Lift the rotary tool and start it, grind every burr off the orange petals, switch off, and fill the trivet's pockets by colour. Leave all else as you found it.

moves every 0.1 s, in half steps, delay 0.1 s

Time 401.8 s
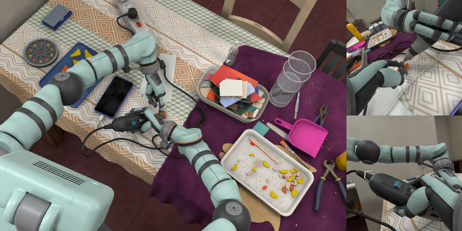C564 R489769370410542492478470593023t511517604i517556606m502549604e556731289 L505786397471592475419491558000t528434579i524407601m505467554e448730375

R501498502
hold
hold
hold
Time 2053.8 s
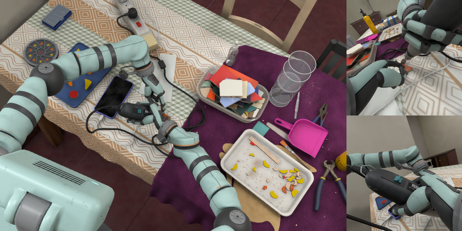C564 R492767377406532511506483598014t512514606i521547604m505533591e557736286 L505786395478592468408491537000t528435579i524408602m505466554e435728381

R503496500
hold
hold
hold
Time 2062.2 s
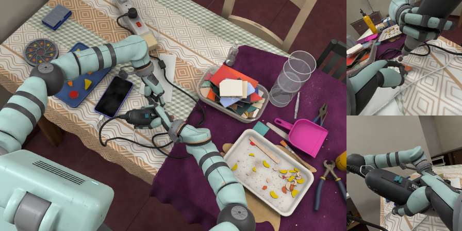C564 R497766371406532492485482597014t512514606i521547604m505533591e557730288 L505786395478592468408491538000t528435579i524408602m505466554e435728381

R509494489500486500500
R509496489499486498500
R509494489499486498500
R509494489500486500500
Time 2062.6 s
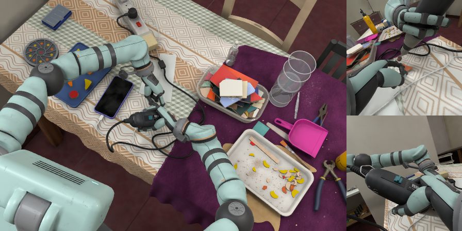C564 R499766369407532482475483595014t512514606i521547604m505533591e556729290 L505786395478592468408491538000t528435579i524408602m505466554e435728381

R509496489500486500500
R509496489500486500500 Li495511503
R509494489500486497500
R509494489500486497500
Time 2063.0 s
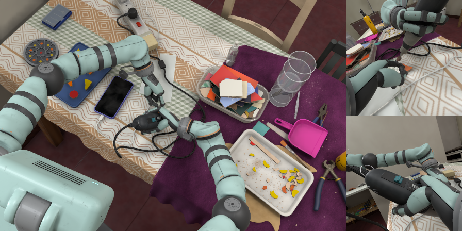C564 R500765367409532473467482593014t512514606i521547604m505533591e554728291 L505786395478592468408491538000t528435579i524408602m505466554e435728381

R509496489500486500500
R508494491500486500500 Li494511503
R508494491499486498500
R507496489499488498500
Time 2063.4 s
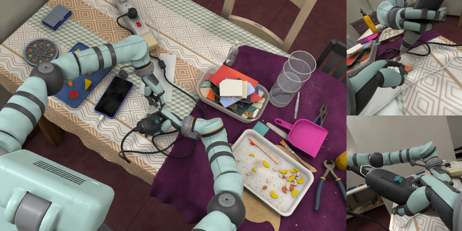C564 R503765364412532464457482589014t512514606i521547604m505533591e551728294 L505786395478592468408491537000t528435579i524408602m505466554e435728381

R506496492500492500500
R503494495500494500500
R502494496
R500496497
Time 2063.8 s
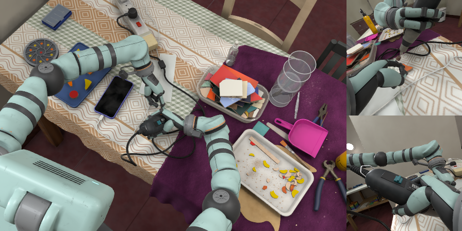C564 R504765363415532458451483586014t512514606i521547604m505533591e549728296 L505786395478592468408491537000t528435579i524408602m505466554e435728381

hold
R500496497502500499500
hold
hold
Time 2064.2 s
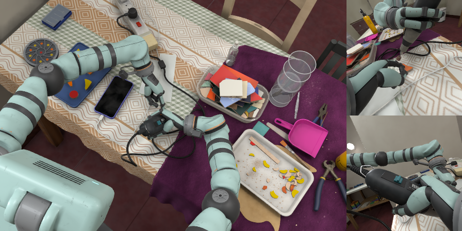C564 R504765363415532458451483585014t512514606i521547604m505533591e549728296 L505786395478592468408491537000t528435579i524408602m505466554e435728381

hold
Li494510503
hold
R500496497
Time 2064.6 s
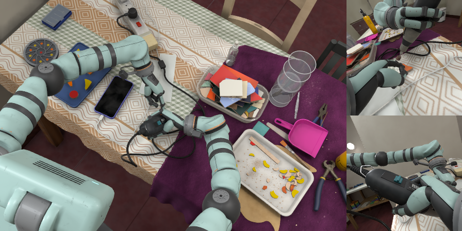C564 R504765363415532458451483585014t512514606i521547604m505533591e549728296 L505786395478592468408491537000t528435579i524408602m505466554e435728381

hold
hold
hold
hold
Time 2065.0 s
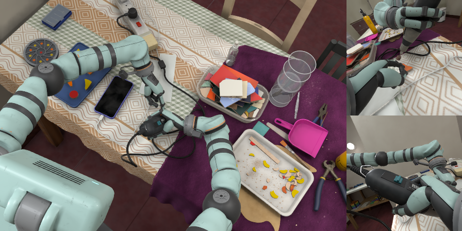C564 R504765362415532458451483585014t512514606i521547604m505533591e549728296 L505786395478592468408491537000t528435579i524408602m505466554e435728381

R494502500
R490506501
R488506502
R490506503
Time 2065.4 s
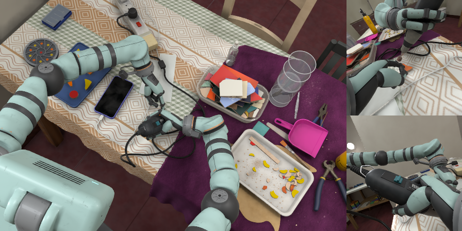C564 R503766363415532457451483585014t512514606i521547604m505533591e548729296 L505786395478592468408491537000t528435579i524408602m505466554e435728381

R491504502 Li493511503
hold
R499496498
R497496497
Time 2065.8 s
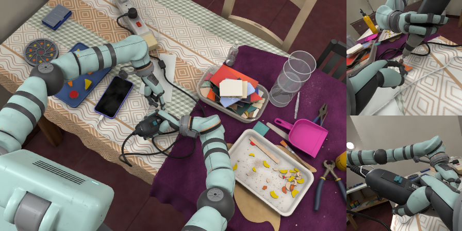C564 R501767364415532457451483585014t512514606i521547604m505533591e546730297 L505786395478592468408491538000t528435579i524408602m505466554e435728381

hold
hold
hold
R500496500
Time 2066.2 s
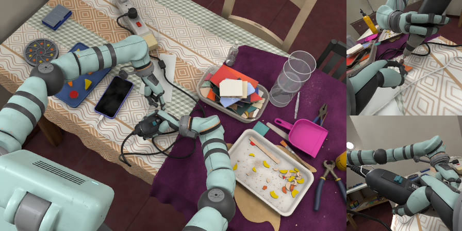C564 R501768363415532458451483585014t512514606i521547604m505533591e546730297 L505786395478592468408491538000t528435579i524408602m505466554e435728381

hold
R497496500
Li494511502
R500496500503498500500
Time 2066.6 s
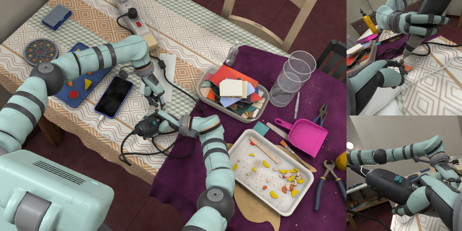C564 R500768364415532458451483585014t512514606i521547604m505533591e546730297 L505786395478592468408491538000t528435579i524408602m505466554e435728381

hold
Li494512503
R497494497500500500500
hold
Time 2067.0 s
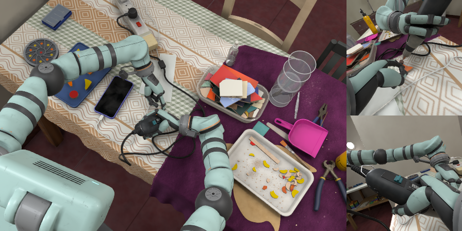C564 R501768364415532458451482585014t512514606i521547604m505532591e545731297 L505786395478592468408491538000t528435579i524409601m505466554e435728381

hold
R500496497
hold
Li494512504
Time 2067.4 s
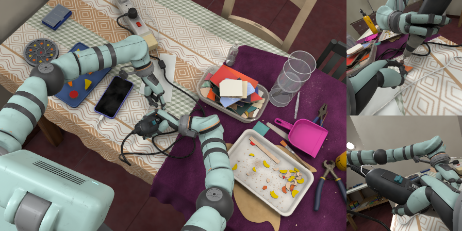C564 R500768364415532458451482585014t512514606i521547604m505533591e545730297 L505786395478592468408491537000t528435579i524409602m505466554e435728381

hold
Li494511504
Li494509503
hold
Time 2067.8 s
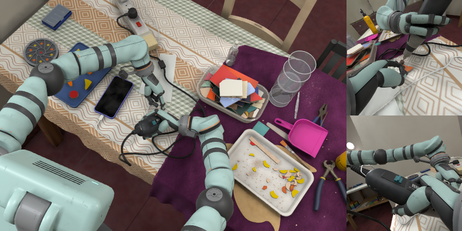C564 R500768364415532458451482585014t512514606i521547604m505533591e545730297 L505786395478592468408491537000t528435579i524409603m505466554e435728381

hold
Li494509502
Li494508502
hold
